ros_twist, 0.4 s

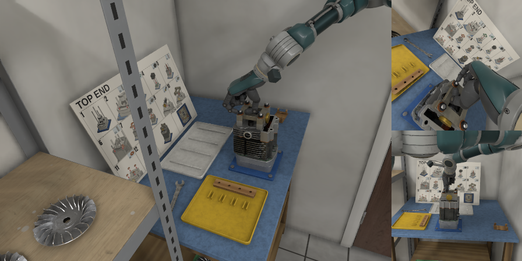R 537 -190 998, 4 0 -100, 98 19 4, 10, tips 16 28 107, 18 61 108, 6 44 64, -10 42 56, -22 42 51. Base. Camera 307 493 1443, 41 -72 -57, -90 -43 -10

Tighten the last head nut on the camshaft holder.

twist: {linear: {x: 0.002, y: 0.003, z: 0.000}, angular: {x: 0.00, y: 0.02, z: 1.05}}
gripper: {position: 0.007}
thumb: {thumb_x: 0.000, thumb_y: 0.003, thumb_z: -0.001}
index: {index_x: 0.000, index_y: 0.000, index_z: 0.000}
middle: {middle_x: 0.000, middle_y: 0.000, middle_z: 0.012}
ring: {ring_x: 0.001, ring_y: -0.001, ring_z: 0.014}
little: {little_x: 0.002, little_y: -0.002, little_z: 0.014}
cmd_vel: {linear: {x: 0.000, y: 0.000}, angular: {z: 0.000}}
